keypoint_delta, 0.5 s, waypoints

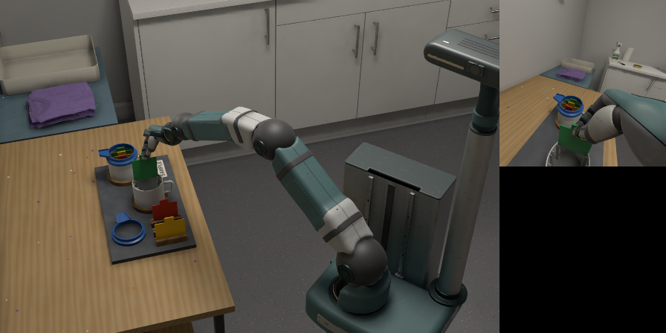R -330 1319 1733, -50 86 -7, -19 -4 98, 0, tips 15 40 125, 16 55 126, 6 45 64. Base. Camera 1496, -1 62 78, 100 2 0

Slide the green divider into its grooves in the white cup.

R499513500502501499501501499t501508497i501492497m500500500 B500500500
